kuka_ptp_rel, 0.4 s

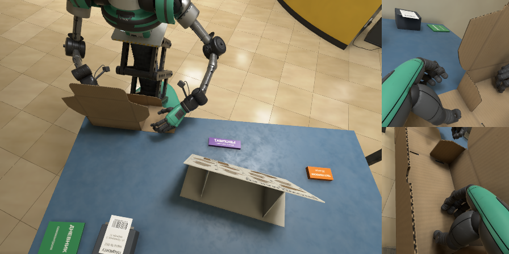R joints 32 18 -36 104 38 -73 -18, 486 -2 798, 8 -1 -100, 51 86 3, 41, tips 15 19 124, 21 74 125, 4 75 125, -12 75 121, -28 77 109. L joints 10 49 -5 96 104 -49 -2, 507 243 848, -3 -80 -60, -99 10 -8, 65, tips 17 -8 125, 22 -87 125, 4 -88 125, -13 -88 122, -28 -90 109. Torso joints 228. Base. Camera 994 458 1631, -52 -6 -85, -18 98 4

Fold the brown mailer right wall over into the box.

R: PTP_REL {A1 -0.03, A2 0.00, A3 -0.03, A4 0.13, A5 -0.08, A6 -0.05, A7 0.08}
R: GRIP(39.8)
L: PTP_REL {A1 -0.54, A2 1.51, A3 0.28, A4 1.15, A5 -0.99, A6 -0.09, A7 2.54}
L: GRIP(65.7)
L: SET_index({index_x -1.0, index_y 0.4, index_z 0.0})
